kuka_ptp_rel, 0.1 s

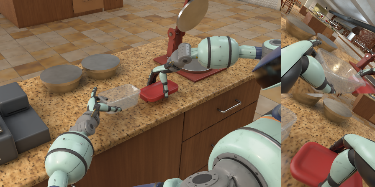R joints 93 40 -96 88 -113 57 -123, 676 -173 54, -1 13 -99, 100 2 -1, 96, tips 15 -9 124, 21 104 125, 4 101 126, -12 101 121. L joints 62 42 -71 88 -80 9 -136, 669 55 84, 7 -95 -29, -99 -5 -10, 94, tips 6 -10 127, 26 -142 99, 2 -96 126, -16 -92 124. Torso joints 370. Camera -137 524 700, 68 -51 -53, -60 -80 -1

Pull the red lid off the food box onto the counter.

R: PTP_REL {A1 -0.87, A2 -0.06, A3 -0.26, A4 -0.18, A5 -0.83, A6 -0.79, A7 0.39}
R: GRIP(80.4)
L: PTP_REL {A1 0.04, A2 -0.02, A3 -0.05, A4 -0.01, A5 -0.04, A6 -0.02, A7 0.06}
L: GRIP(79.3)
